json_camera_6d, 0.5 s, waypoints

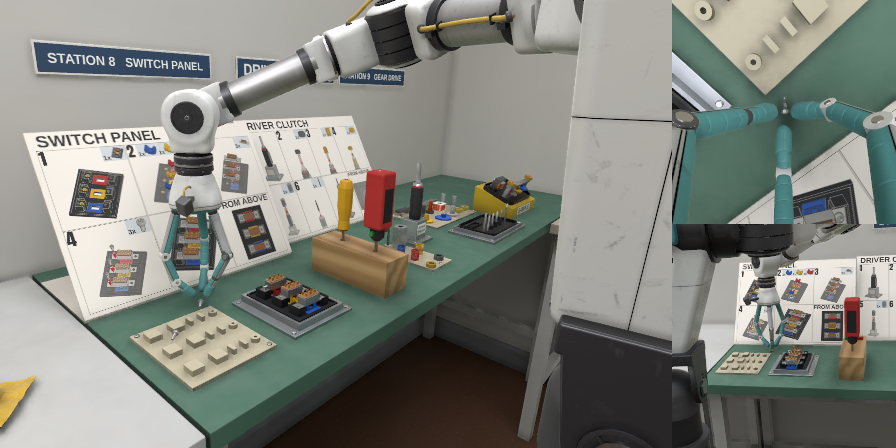R -233 111 779, -4 95 30, -91 -16 38, 14, tips 0 -13 199, 12 7 200, -12 6 200. Camera 377, 4 -95 -30
{"arm": {"position": [-0.233, 0.111, 0.779], "rotation": [-0.413, 0.260, -0.873, -0.910, -0.161, 0.382], "gripper": 0.014, "thumb": [0.000, -0.013, 0.199], "index": [0.012, 0.007, 0.200], "middle": [-0.012, 0.006, 0.200]}}

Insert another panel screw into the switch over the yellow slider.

{"arm": {"position": [-0.235, 0.130, 0.785], "rotation": [-0.375, 0.263, -0.889, -0.926, -0.148, 0.347], "gripper": 0.014, "thumb": [0.000, -0.014, 0.199], "index": [0.012, 0.007, 0.200], "middle": [-0.012, 0.006, 0.200]}}
